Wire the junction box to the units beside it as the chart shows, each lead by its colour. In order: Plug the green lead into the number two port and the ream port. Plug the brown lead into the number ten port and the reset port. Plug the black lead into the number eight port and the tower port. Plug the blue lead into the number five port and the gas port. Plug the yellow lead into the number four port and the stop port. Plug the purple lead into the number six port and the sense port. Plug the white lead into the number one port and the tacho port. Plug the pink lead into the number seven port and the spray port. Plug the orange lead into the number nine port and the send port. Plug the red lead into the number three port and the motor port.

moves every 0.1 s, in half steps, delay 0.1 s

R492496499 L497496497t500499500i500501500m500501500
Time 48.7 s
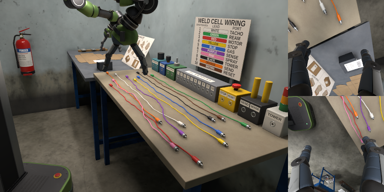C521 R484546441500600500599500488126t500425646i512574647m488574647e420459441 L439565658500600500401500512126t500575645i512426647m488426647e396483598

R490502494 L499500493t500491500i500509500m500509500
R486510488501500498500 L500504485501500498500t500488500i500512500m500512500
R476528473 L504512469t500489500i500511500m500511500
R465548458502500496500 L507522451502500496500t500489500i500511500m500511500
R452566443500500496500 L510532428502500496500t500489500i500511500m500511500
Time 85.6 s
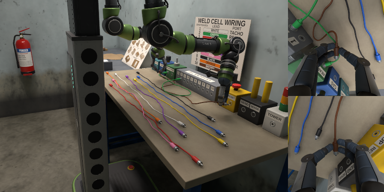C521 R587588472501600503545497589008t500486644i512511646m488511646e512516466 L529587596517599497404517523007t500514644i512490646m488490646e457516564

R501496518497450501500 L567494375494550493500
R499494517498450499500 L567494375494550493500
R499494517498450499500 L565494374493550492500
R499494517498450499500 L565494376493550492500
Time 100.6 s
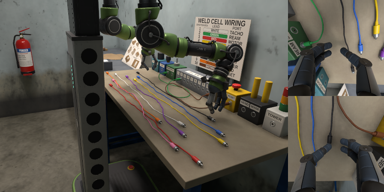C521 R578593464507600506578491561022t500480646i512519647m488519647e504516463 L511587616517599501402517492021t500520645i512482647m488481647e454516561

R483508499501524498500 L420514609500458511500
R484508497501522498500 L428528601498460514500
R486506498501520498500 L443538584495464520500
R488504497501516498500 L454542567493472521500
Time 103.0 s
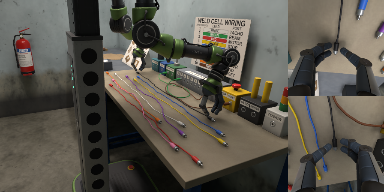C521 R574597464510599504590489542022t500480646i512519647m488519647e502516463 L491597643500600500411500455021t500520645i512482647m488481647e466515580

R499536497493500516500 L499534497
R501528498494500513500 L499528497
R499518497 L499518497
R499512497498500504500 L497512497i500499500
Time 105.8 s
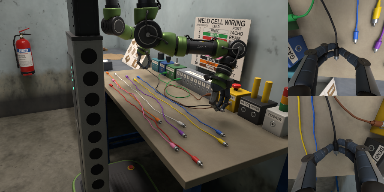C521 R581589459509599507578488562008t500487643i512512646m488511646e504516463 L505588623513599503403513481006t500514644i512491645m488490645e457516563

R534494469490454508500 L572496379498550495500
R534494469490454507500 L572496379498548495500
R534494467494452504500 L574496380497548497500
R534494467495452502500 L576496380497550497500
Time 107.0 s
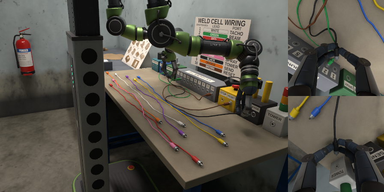C521 R598587443499600501510500599008t500487643i512512646m488511646e516515463 L543587565513599491421516559006t500514644i512491645m488490645e464516564

R535494465498452499500 L576494380504548506500
R534494467498452499500 L576494380505548504500
R534494467500452500500t500524488 L574494384505548504500t500479490i500518491m500518491
R534496467501452498500 L572494388504546502500t500481491i500516492m500517492
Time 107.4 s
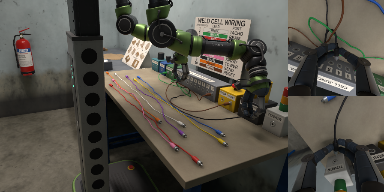C521 R605586437499600500483500599008t500487643i512512646m488511646e517515462 L555586546507599490439512578006t500514644i512491645m488490645e479514559

R538506473501458498500 L569506404502540501500t500483492i500515493m500516493
R542526484499466497500 L565524433500530500500t500480490i500517491m500518491
R541538496498478499500 L554538463498520499500t500477488i500519490m500520490
R532540506 L541540488t500474486i500522489m500522488
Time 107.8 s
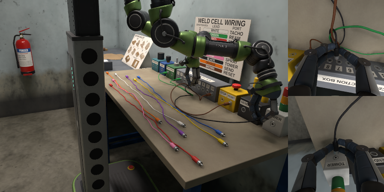C521 R611587433499600500460499591008t500487643i512512646m488511646e520515461 L567587530504600491459510590007t500514644i512491645m488490645e494508550

R523528508501494498500 L526530501
R510516507 L513516506
Ri500476487m500476487 Lt500475487i500519491m500519491
Lt500481491i500514493m500515493
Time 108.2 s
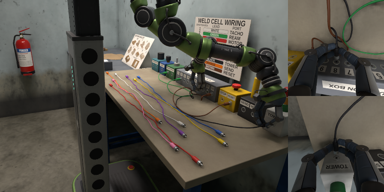C521 R616593433499600500455499589008t500487643i512512646m488511646e525513460 L573593528503599490463511592006t500514644i512491645m488490645e502503547

L497500501i500514494m500514494
hold
hold
hold
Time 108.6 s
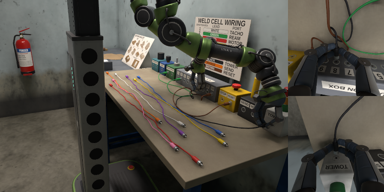C521 R616593433500600501455499589008t500487643i512512646m488511646e525513460 L573593528504599490463511592007t500514644i512490646m488490646e502503547

hold
hold
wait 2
L495498502
R497496503
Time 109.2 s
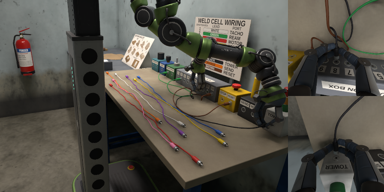C521 R616593433500600501455499589008t500487643i512512646m488511646e525513460 L573593528504599490463511592007t500514644i512490646m488490646e502503547

hold
hold
Rt500524489
hold
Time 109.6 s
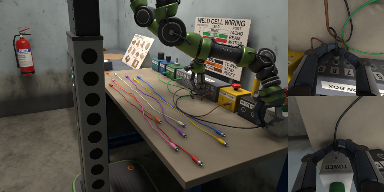C521 R616593434500600501455499589008t500487643i512512646m488511646e525514460 L573593529504599490463511592007t500514644i512490646m488490646e502504547

hold
R505500502 L501502503500504500500
R511502505 L502504505500508500500
R511502505 L504504506500510500500
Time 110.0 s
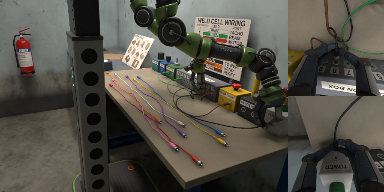C521 R616593434500600501455499589008t500486644i512512646m488511646e525513460 L573593529504599490463511592007t500514644i512490646m488490646e502503547

R506502505 L504504506500510500500
R505500504498502499500 L506502505
R505500504 L506500505
R505498504 L505500504
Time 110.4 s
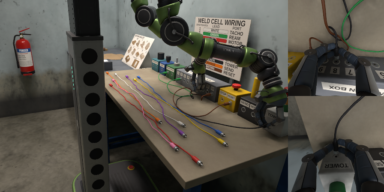C521 R618594434500600500455500589008t500486644i512512646m488511646e527513460 L574594529503599490468511594007t500514644i512490646m488490646e503503547

R505498504500500500500 L505498504
R505498504 L505498504
R505498504 L505498504
R505498504 L505498504
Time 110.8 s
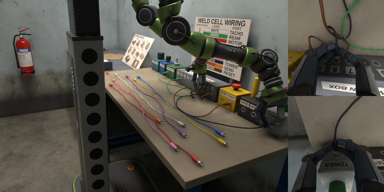C521 R619594435500600500455500589008t500486644i512512646m488511646e529512460 L575594530503599490468511594007t500514644i512490646m488490646e505502547

R506496505 L506498505t500480490i500516492m500516492
R506496505 L506498507t500477488i500518491m500518491
R508496506 L507498508501500498500t500475487i500520490m500520490
R510496507 L509498509t500474485i500521489m500521489
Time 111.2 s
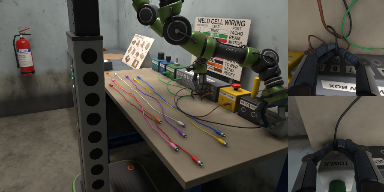C521 R620594435500600500455500589008t500486644i512511646m488511646e530512460 L576594530503599490468511594007t500514644i512490646m488490646e506501547

R513496506 L512498508
R515496507 L513496510
R517496510 L516496509
R519496511 L517496510
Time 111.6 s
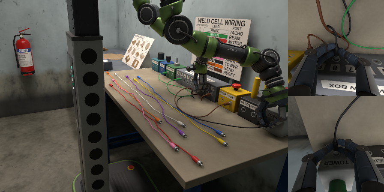C521 R620594435499600500455500589008t500486644i512511646m488511646e531512460 L576594531503599490469510594006t500513643i512490646m488489646e507501546

R521496512 L519496511
R526494511 L521496512
R526494511 L519498511
R514496508 L512498508
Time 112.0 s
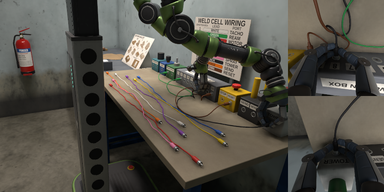C521 R621594436499600500456500590008t500486644i512511646m488511646e533511460 L577594531502599490469510594006t500513643i512490646m488489646e508500546

R505496504t500527484i500478489m500479489 L505498504
R497498501 L500498500
R492498499 L495498498
R496498500 L497498501
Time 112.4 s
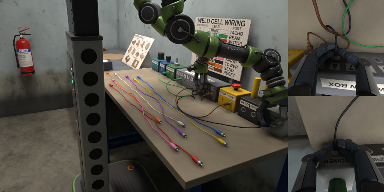C521 R621594436499600500455500590008t500486644i512512646m488511646e532511460 L577594531503599490469510594006t500513643i512490646m488489646e508500547

R499498502 L501498503
hold
hold
hold
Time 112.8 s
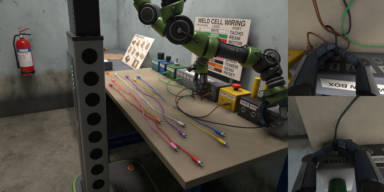C521 R621594436500600500455500589008t500487644i512512646m488511646e532512460 L577594531503599490468510594006t500513643i512490646m488489646e507500547

Rt500520490i500483492m500483492 L501498503500500500500t500475486
Rt500507497i500494498m500494498 Lt500482492i500515493m500515493
Rt500499500i500501500m500501500 L501498503t500496499i500502498m500502498
Rt500498500i500502500m500502500 Lt500506502i500493500m500493500
R499498502t500498500i500503500m500503500 Lt500507502i500491501m500492501
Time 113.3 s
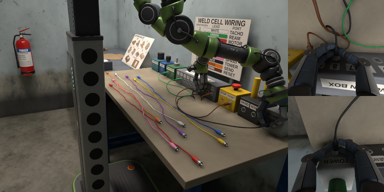C521 R621594436500600500455500589010t500485644i512513646m488512646e532512460 L577594531503599490469510594007t500514643i512489646m488488646e507500546

Lt500507502i500492501m500493501
Rt500499500 Lm500497501
Lt500501500i500499500
R496496500 L496496500
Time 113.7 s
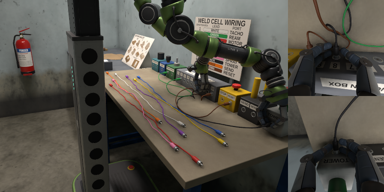C521 R622594436500600500455500589015t500483644i512516646m488515646e532512460 L578594531503599490468510594023t500521645i512480647m488481647e508500546

R492486499t500500501i500502500m500503500 L492486499t500499500i500501500
R488474497t500499501i500503500 L486472498
R480454495500506500500t500498501m500503500 L475452506500494500500
R474440495500512500500 L461442520498486499500
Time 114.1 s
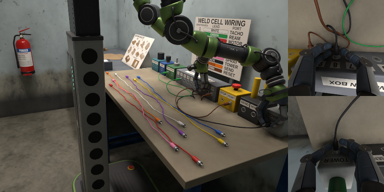C521 R621593436500600500455500589018t500482645i512517646m488517646e530512460 L577593531503599490469510594022t500520645i512481647m488481647e506501547

R467448496500524500500 L444452543498474499500
R463470499500536500500 L427472564498464499500
R462488501500542500500 L416490579498456499500
R462498503499546502500 L413500586496452498500
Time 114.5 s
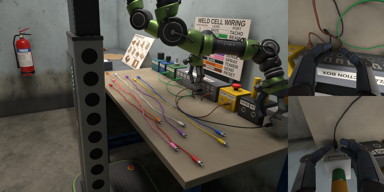C521 R617585435500600500465500594020t500481645i512519647m488518646e526513461 L570585536505599490458511590022t500520645i512481647m488481647e494508552

R461500500499546502500 L413502586495450498500
R461500500500548500500 L413502586494450495500
R459500499500548500500 L411502585493452492500
R459500499500548500500 L411502585493452492500
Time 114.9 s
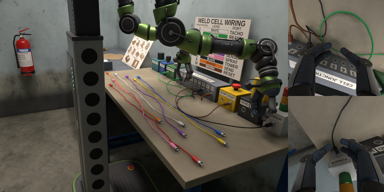C521 R611585435500600500491500600021t500481645i512519647m488518646e524514461 L556585550509599489435514575022t500520645i512481647m488481647e479514560

R459502499499548502500 L411502585493452492500
R458502501499548502500 L411502585494452493500
R460502502500546500500 L413502586498450495500
R459502499500546500500 L413502586499450497500
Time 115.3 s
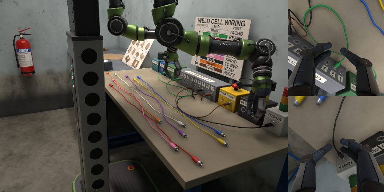C521 R604586435500600500518500598021t500481645i512519647m488518646e523514461 L543586564517598488419521554022t500520645i512481647m488481647e462516564

R459500499500546500500 L411502585501450498500
R459500499500548500500 L411502585500450500500
R461500500500548500500 L411502585502450501500
R459502499502548501500 L412502583502450501500
